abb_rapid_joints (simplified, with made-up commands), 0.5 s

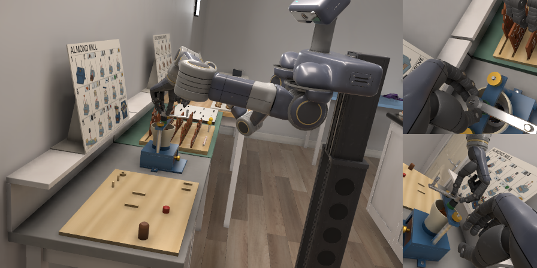R joints 58 48 -28 84 98 -102 -58, 471 -283 216, 22 48 -85, 31 79 53, 20, tips 15 30 124, 21 64 125, 4 64 125, -12 65 122, -28 67 109. L joints 6 98 -87 79 77 -64 41, 516 -119 212, -5 -4 -100, -80 60 2, 15, tips 15 -31 124, 24 -61 125, 6 -61 125, -10 -43 56, -22 -42 51. Torso joints 590. Base. Camera 272 1210 549, 7 -95 -29, -99 -11 13
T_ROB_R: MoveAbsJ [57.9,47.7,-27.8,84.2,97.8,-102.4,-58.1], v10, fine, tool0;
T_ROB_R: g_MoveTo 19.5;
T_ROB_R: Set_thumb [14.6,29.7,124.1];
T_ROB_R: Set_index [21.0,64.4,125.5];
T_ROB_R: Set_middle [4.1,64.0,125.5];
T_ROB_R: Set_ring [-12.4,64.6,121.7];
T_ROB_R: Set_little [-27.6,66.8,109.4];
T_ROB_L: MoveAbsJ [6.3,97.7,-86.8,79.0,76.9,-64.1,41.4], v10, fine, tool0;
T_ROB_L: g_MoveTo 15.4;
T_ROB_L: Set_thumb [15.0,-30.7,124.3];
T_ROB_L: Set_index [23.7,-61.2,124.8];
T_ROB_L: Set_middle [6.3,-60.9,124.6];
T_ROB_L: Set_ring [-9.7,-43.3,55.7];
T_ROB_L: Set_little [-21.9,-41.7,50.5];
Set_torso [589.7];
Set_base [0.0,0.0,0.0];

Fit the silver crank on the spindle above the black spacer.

T_ROB_R: g_MoveTo 19.7;
T_ROB_R: Set_thumb [14.7,29.4,124.2];
T_ROB_R: Set_index [21.0,64.4,124.7];
T_ROB_R: Set_middle [4.1,64.8,124.7];
T_ROB_R: Set_ring [-12.4,64.6,121.8];
T_ROB_R: Set_little [-27.6,67.4,109.2];
T_ROB_L: MoveAbsJ [6.3,97.3,-87.0,79.0,76.6,-63.9,41.5], v10, fine, tool0;
T_ROB_L: g_MoveTo 1.0;
T_ROB_L: Set_thumb [15.0,-35.6,123.3];
T_ROB_L: Set_index [23.7,-59.2,124.8];
T_ROB_L: Set_middle [6.3,-57.9,123.6];
T_ROB_L: Set_ring [-9.8,-43.5,55.5];
T_ROB_L: Set_little [-21.6,-41.7,50.5];
